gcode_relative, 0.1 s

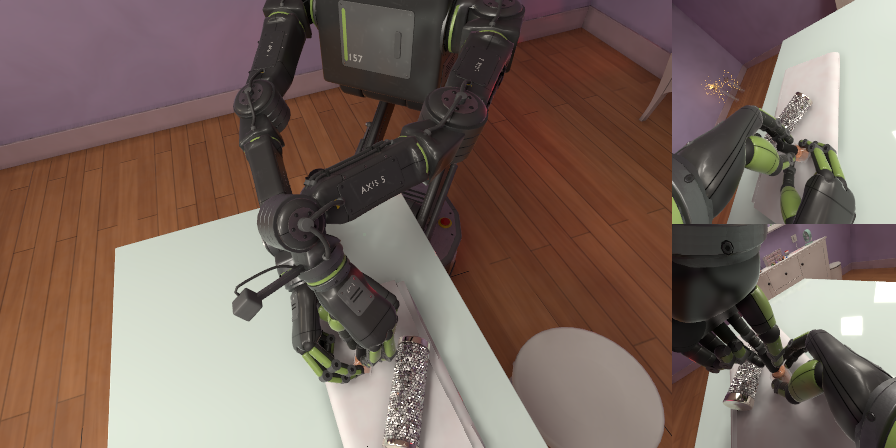R 667 228 50, 0 87 -50, 100 0 0, 23, tips 15 27 124, 24 64 125, 6 67 125, -10 43 56, -22 42 50. L 666 234 91, 0 0 -100, -18 -98 0, 12, tips 15 -32 125, 24 -59 126, 7 -60 126, -10 -40 66, -22 -39 60. Camera 866 345 655, -53 -34 -78, -46 88 -7

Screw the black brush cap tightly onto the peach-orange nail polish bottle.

T1 G91 G1 X0.0 Y0.0 Z0.0 A0.0 B0.0 C0.0 S8.4
T2 G91 G1 X-0.7 Y-0.1 Z0.2 A-0.2 B-0.1 C-5.7 S0.0
T2 M100 (thumb) 0.6 -3.9 -2.2
T2 M100 (index) -0.3 1.3 -1.6
T2 M100 (middle) -0.5 3.2 -1.2
T2 M100 (ring) 0.0 0.0 -1.1
T2 M100 (little) -0.1 0.0 -1.0
